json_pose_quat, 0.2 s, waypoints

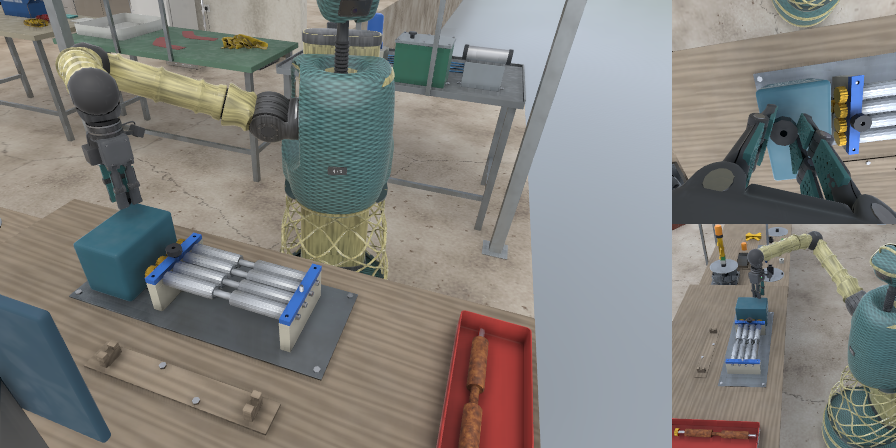R 585 -474 187, 0 0 -100, 68 73 0, 29. Base. Camera 1387 -12 703, -81 1 -58, -1 100 4
{"arm": {"position": [0.585, -0.474, 0.187], "rotation": [0.001, -0.368, -0.930, 0.000], "gripper": 0.029}, "base": [0.000, 0.000, 0.000]}

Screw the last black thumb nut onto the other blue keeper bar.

{"arm": {"position": [0.599, -0.441, 0.217], "rotation": [0.002, -0.192, -0.981, 0.001], "gripper": 0.000}}
